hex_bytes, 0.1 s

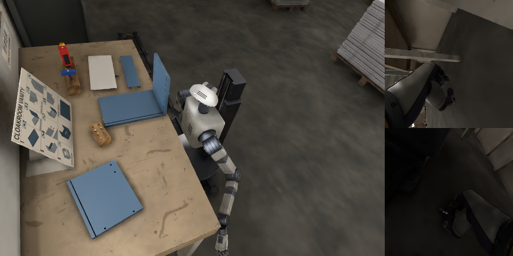R -33 1892 1177, 0 100 0, 17 0 -98, 0, tips 18 36 106, 19 53 108, 7 44 65, -9 40 58, -21 40 52. L 471 1606 336, 51 79 -35, 49 7 87, 8, tips 18 -30 106, 18 -64 108, 6 -43 74, -10 -40 66, -22 -39 60. Base. Camera 1888, 13 76 63, 99 -16 0

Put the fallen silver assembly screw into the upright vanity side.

8007FF7DD800800800FFF800800800800800800800800800800800800800800800800800800800800800E96800800800800800800800800800800800800800800800800800800
